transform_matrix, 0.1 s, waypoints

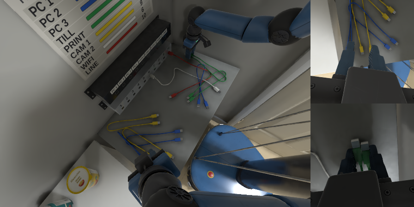R 552 -289 837, 4 0 -100, -6 -100 0, 27. L 384 287 1056, 46 -15 -87, -31 -95 0, 28. Base. Camera 308 269 1464, 34 -29 -90, -81 -57 -13
right matrix: 0.997 -0.063 0.042 0.552 -0.063 -0.998 -0.003 -0.289 0.042 0.000 -0.999 0.837; gripper: 0.027
left matrix: 0.831 -0.310 0.462 0.384 -0.272 -0.951 -0.149 0.287 0.485 -0.002 -0.875 1.056; gripper: 0.028
base: 0.000 0.000 0.000

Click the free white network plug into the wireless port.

right matrix: 0.997 -0.063 0.037 0.563 -0.063 -0.998 -0.006 -0.289 0.037 0.003 -0.999 0.817; gripper: 0.000
left matrix: 0.831 -0.310 0.462 0.384 -0.272 -0.951 -0.149 0.287 0.486 -0.001 -0.874 1.056
